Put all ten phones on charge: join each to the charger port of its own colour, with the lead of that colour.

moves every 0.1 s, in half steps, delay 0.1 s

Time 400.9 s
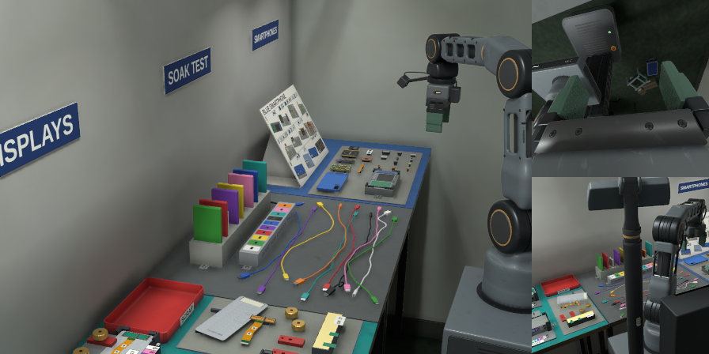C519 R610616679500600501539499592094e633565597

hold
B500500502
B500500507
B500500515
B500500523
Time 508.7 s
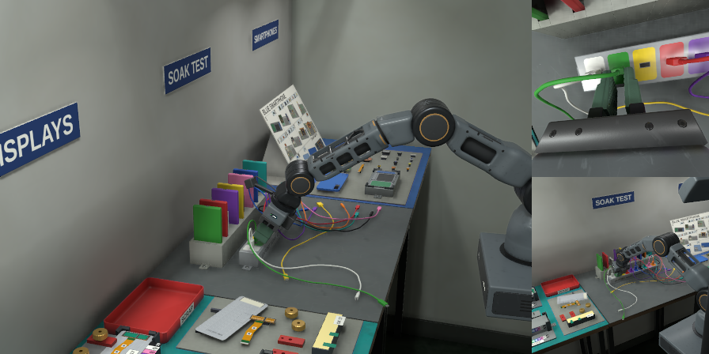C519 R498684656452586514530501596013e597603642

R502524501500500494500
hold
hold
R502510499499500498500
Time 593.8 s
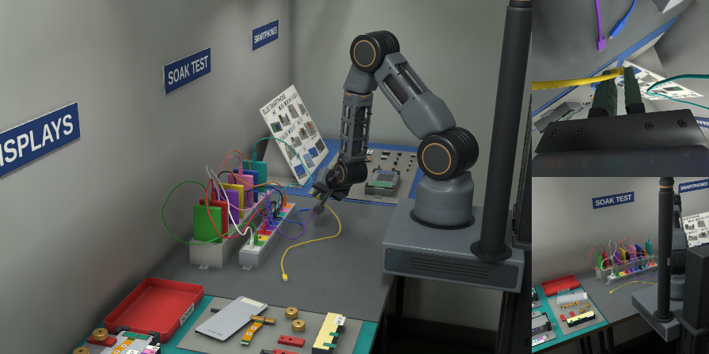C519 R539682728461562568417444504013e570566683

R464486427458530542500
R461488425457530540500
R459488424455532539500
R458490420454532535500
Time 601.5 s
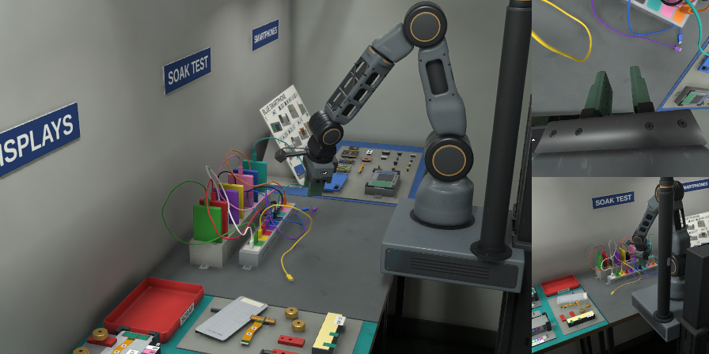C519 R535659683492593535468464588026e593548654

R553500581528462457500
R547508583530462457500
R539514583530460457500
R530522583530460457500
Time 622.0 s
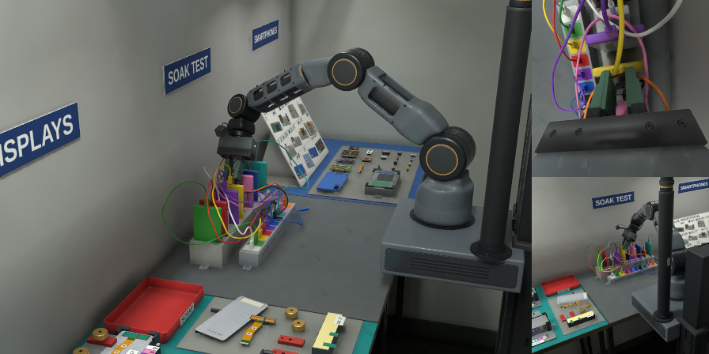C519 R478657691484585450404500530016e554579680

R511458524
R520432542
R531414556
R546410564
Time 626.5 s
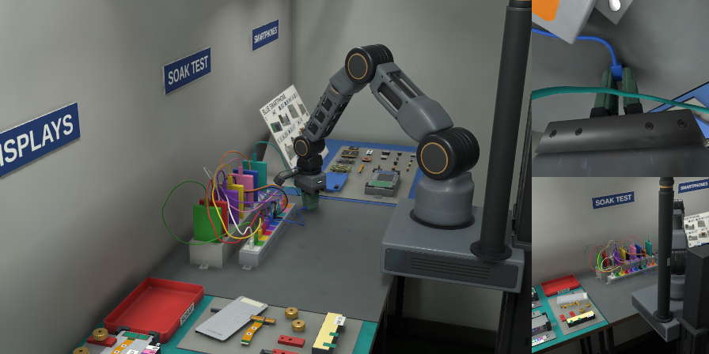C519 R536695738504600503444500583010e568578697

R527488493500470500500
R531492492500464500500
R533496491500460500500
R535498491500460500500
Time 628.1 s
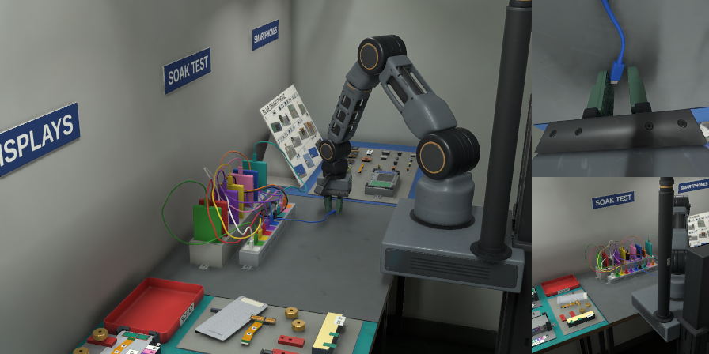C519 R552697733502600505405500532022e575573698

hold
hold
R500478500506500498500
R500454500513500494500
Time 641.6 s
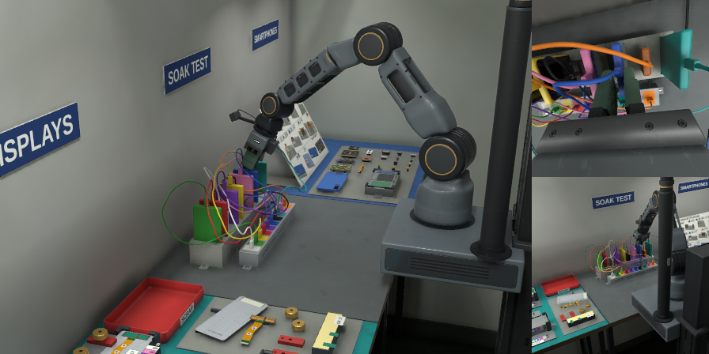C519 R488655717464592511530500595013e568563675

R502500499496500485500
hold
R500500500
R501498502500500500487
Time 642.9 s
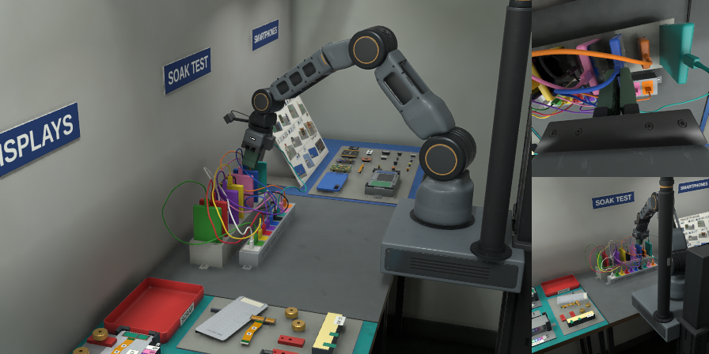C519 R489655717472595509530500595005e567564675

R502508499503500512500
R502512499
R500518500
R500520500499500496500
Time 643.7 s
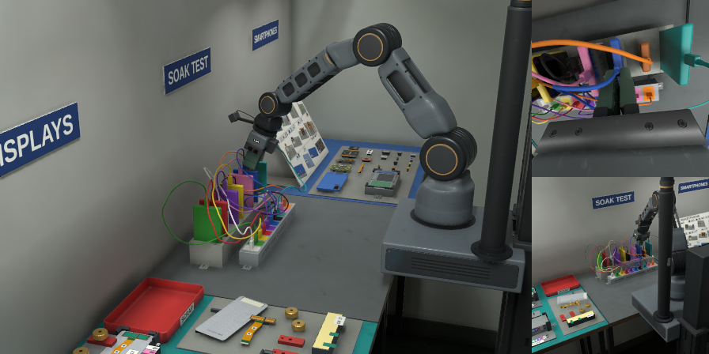C519 R489656716464592512530500595005e568563675

hold
R500514500498500501500
R502510499502500508500
R502508499503498512500
R501508498503500510500
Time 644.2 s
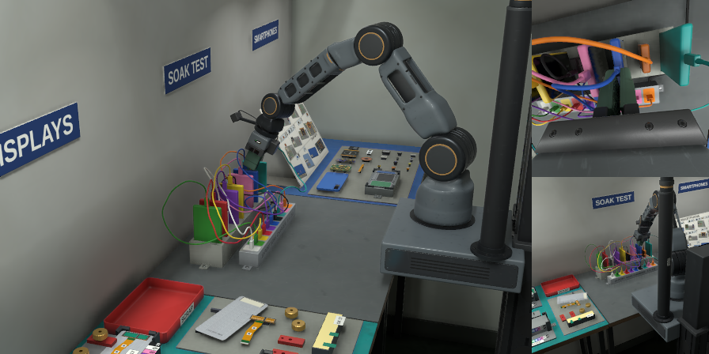C519 R489656716458590513530500595005e570562674

R500512500501500504500
R499518498
R499518498499500496500
hold
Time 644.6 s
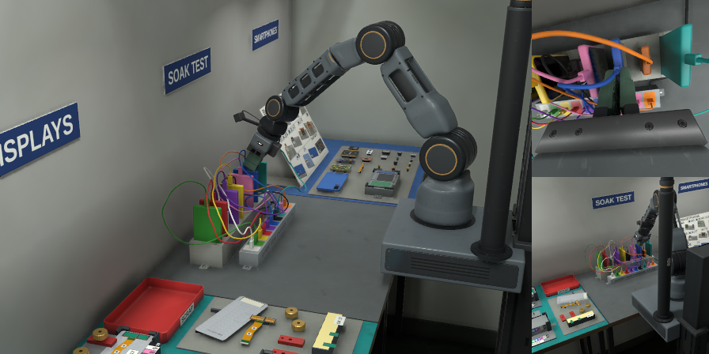C519 R489656716455588514530500595005e570561674

hold
R500508500498500499500
R500500500500500500510
R500500500499500498506
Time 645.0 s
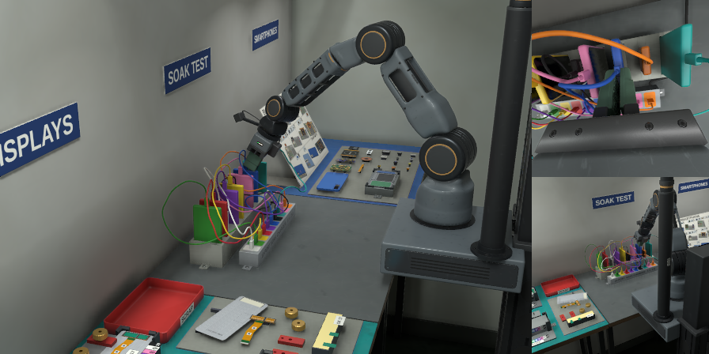C519 R489656716455588515530500595005e570561674

R500498500
hold
R502496499
R511482495
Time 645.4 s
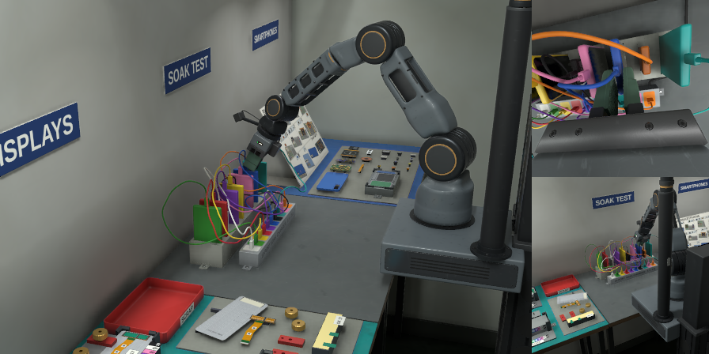C519 R490656716456588514530500595011e570561674

R527464491
R547444483
R562428477
R573424472
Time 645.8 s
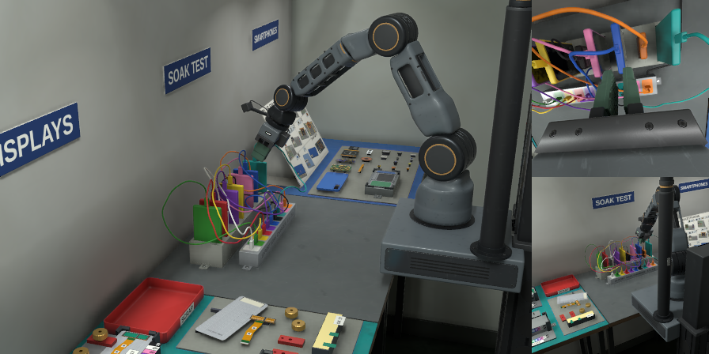C519 R499644713455588514530500595011e581553668

R580426468500500500529
R584432465
R586438465
R588456464
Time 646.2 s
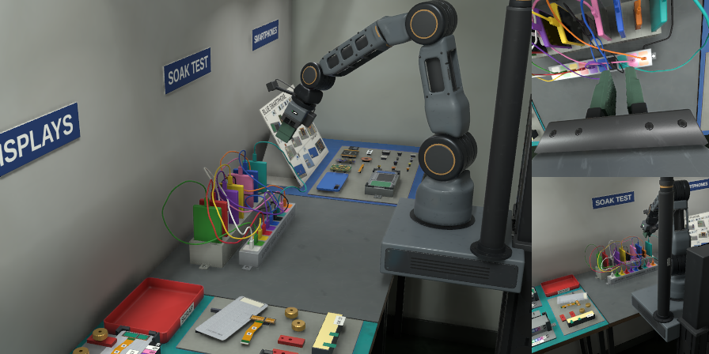C519 R517629706455588515530500595025e602546656

R582478466
R554506477
R524524489
R508522498
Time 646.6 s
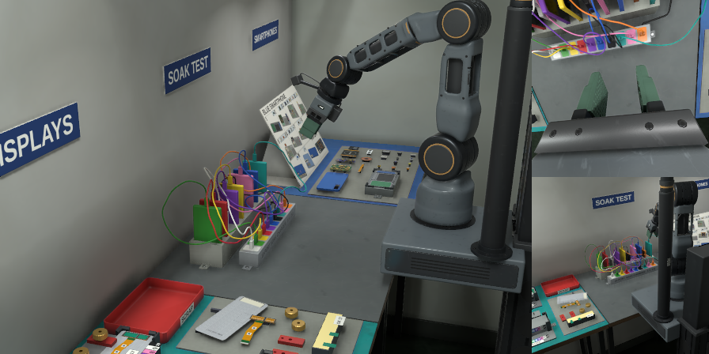C519 R529629701455588514530500595040e612545649

hold
hold
hold
hold
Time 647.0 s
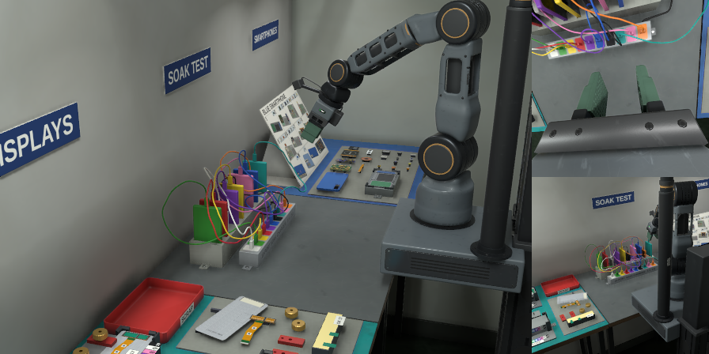C519 R530630701455588514530500595040e612545649

hold
hold
hold
hold
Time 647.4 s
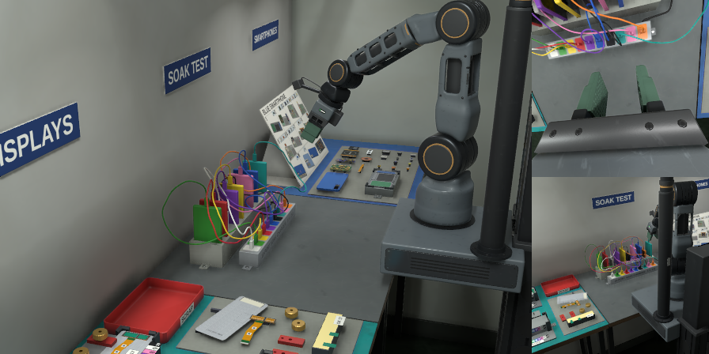C519 R530630701455588514530500595040e612545649

hold
hold
hold
hold
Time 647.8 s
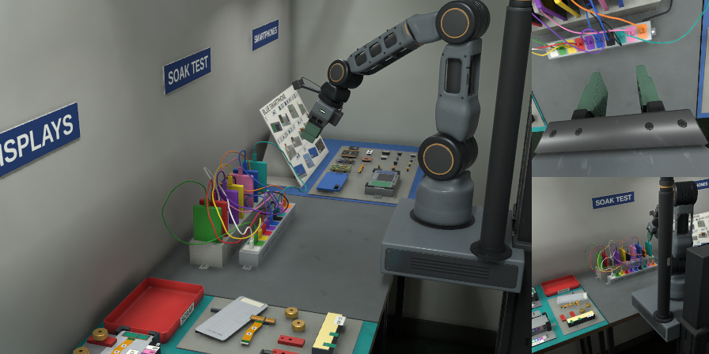C519 R530630701455588514530500595040e612545649

done
